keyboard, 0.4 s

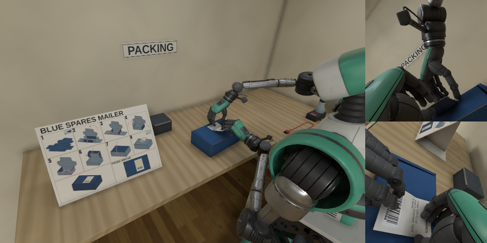R 212 560 908, 5 100 2, -95 6 -31, 29, tips 15 24 124, 21 67 125, 4 68 124, -12 71 122, -27 72 109. L 245 540 834, -55 49 67, 31 87 -38, 7, tips 15 -34 124, 21 -56 125, 4 -57 125, -12 -52 121, -28 -54 109. Base. Camera 1456, 2 52 85, 100 -3 0

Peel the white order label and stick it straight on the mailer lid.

R> z8 index 0 2 0 middle 0 1 1 L> z21 thumb 0 7 -1 index 0 -3 0 middle 0 -2 0 ring 0 -6 0 little 1 -7 0
